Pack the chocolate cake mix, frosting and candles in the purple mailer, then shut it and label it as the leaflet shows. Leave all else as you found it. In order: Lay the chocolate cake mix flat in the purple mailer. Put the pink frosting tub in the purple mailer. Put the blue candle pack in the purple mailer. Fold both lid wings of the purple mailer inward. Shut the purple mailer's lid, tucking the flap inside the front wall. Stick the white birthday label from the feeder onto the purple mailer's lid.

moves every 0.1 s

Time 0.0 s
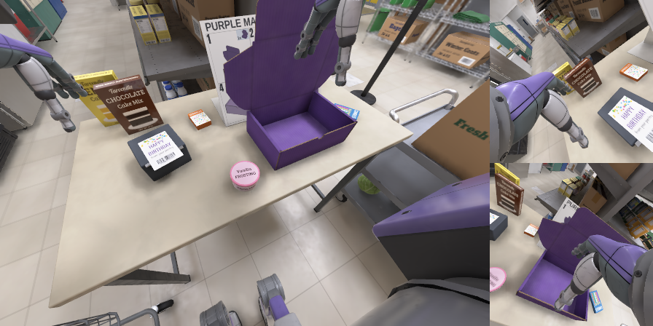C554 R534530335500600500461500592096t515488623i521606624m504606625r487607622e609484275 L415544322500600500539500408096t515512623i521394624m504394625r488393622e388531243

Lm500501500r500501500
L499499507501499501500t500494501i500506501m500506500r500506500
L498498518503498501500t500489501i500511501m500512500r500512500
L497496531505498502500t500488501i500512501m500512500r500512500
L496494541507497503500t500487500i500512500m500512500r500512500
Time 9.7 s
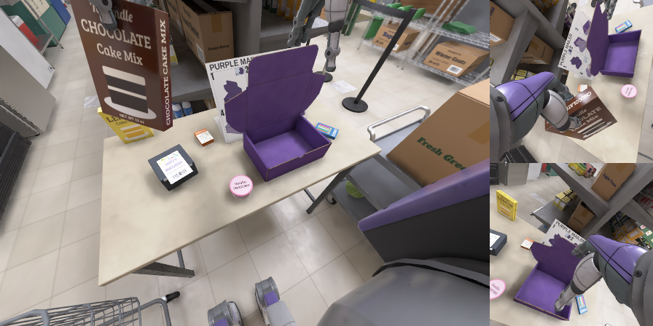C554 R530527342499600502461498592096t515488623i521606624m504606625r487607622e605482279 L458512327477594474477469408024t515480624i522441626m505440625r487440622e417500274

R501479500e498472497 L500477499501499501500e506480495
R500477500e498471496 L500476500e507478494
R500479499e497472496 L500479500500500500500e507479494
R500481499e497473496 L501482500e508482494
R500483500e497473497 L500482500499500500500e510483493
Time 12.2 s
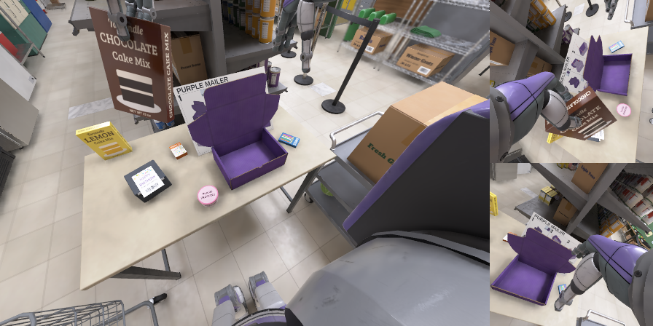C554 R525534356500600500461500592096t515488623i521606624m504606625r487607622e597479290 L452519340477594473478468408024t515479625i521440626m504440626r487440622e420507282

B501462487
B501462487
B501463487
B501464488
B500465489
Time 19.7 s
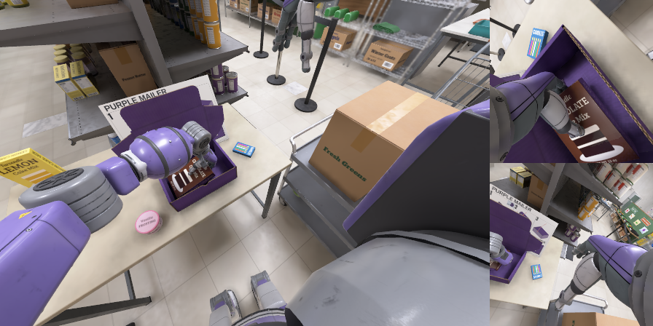C554 R525534356500600500461500592096t515488623i521606624m504606625r487607622e596479290 L453637346444581486438447441068t515496625i521412625m504415626r487412621e430560279

L505504502505502492500
L505502503505502492500t500510500i500491500m500490500r500491500
L505501503505502493500t500505500i499496501m500495500
L504501503505502494500t500508499i499492500m500491500r500490499
L504501504504501494500t500506498i500490499m500490499r500491500
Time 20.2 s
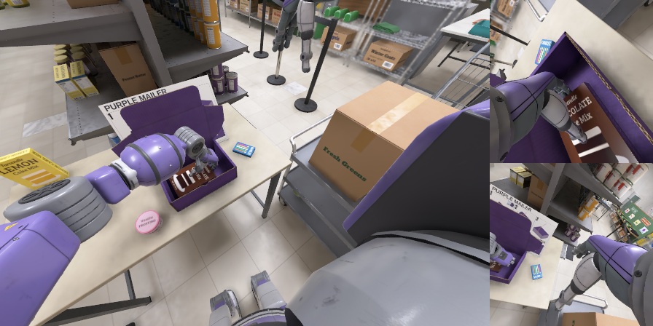C554 R525534356500600500461500592096t515488623i521606624m504606625r487607622e596479290 L456638348454589496430461440089t515507624i520403626m504404626r487401621e425562276

L503501503503501496500i500491498m500491499r500494500
Li501492497
Lt500499500i500498499
Li500501501
Li500503502
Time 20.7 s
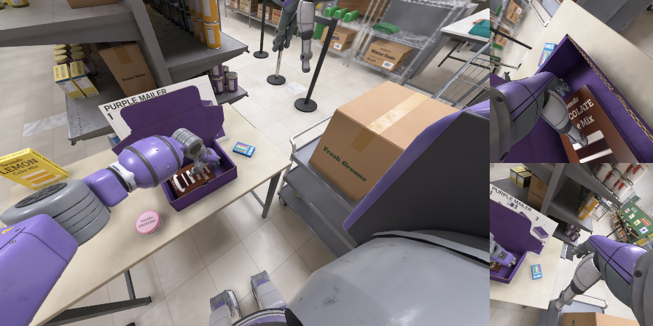C554 R525534356500600500461500592096t515488623i521606624m504606625r487607622e596479290 L456639348458591499428466439096t515511623i521393623m504395625r487395621e425563275

hold
hold
L500494500
L500486500
L500478500e490488503
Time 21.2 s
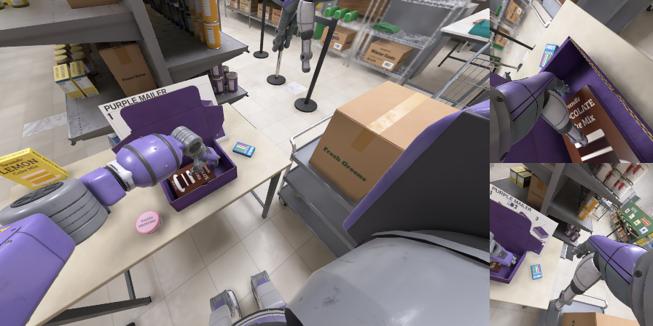C554 R525534356500600500461500592096t515488623i521606624m504606625r487607622e596479290 L456636348457591499428465439096t515510623i521396625m504395625r487395621e423562275

L500472500
L499463500501500497500
L499455499503501494500
L495458495504499494500
L491466490503495494500
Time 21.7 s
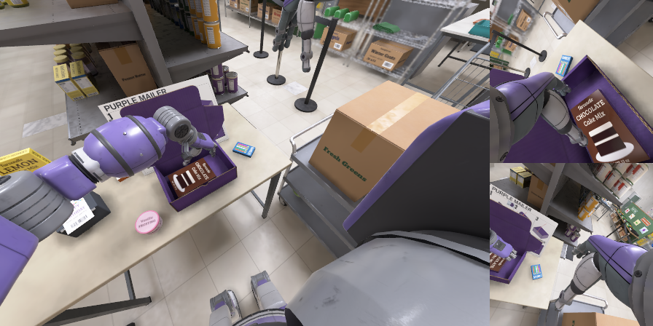C554 R525533355500600500461500592096t515488623i521606624m504606625r487607622e596479289 L456616347463593502426473438096t515510623i521396625m504395625r487395621e413554273

L486479484501489495500
L481491478500484495500
L479497475500482496500e476500476
L478497475500481496500
L479498475501481496500
